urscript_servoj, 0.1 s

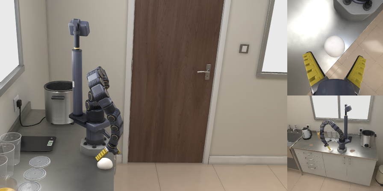R joints 106 14 22 33 -66 16 34, -89 -194 74, 7 42 -91, 99 -16 1, 84. Camera -1114 -1253 953, 72 60 -35, 65 -76 6
servoj([1.8465, 0.2409, 0.3822, 0.5762, -1.1584, 0.2866, 0.5984])
rq_move(12)

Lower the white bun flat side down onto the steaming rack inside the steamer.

servoj([1.8627, 0.2600, 0.3481, 0.5815, -1.1687, 0.2569, 0.6283])
rq_move(21)
